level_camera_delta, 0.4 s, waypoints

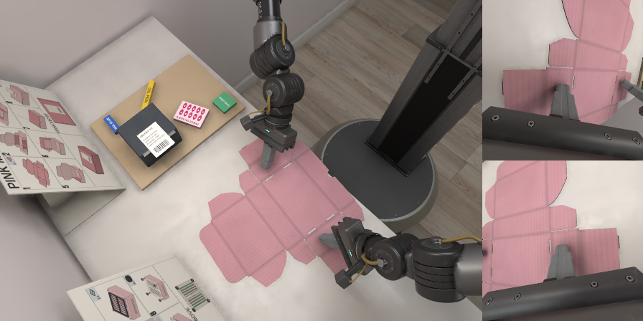R 4 846 358, -21 82 -53, -68 27 69, 0. L 139 847 160, -49 82 31, -37 -52 77, 0. Base. Camera 864, -7 91 40, 100 7 0

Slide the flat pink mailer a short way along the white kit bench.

R511504507500499499500 L514506509500498500500 B500500500
